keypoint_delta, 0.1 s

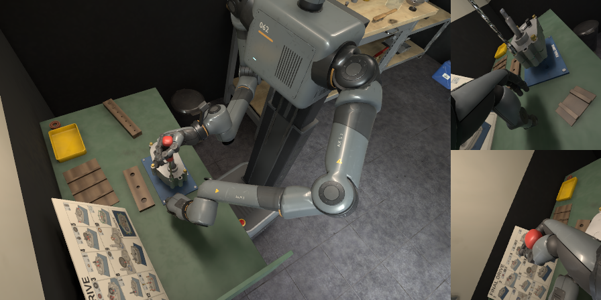R -117 666 417, -32 2 -95, -88 35 31, 0, tips 16 52 119, 23 44 121, 6 46 122, -15 75 121. L -58 927 367, 0 100 0, 79 0 -62, 58, tips 16 -9 124, 27 -84 125, 6 -84 125, -13 -40 67. Base. Camera 1807, 8 82 57, 99 -10 0

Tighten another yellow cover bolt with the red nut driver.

R500501498500497501500497501t503502499i499499500m500500500r500497500 L500500500504500497497500502t500500500i501500500m500500500r500500500 B500500500
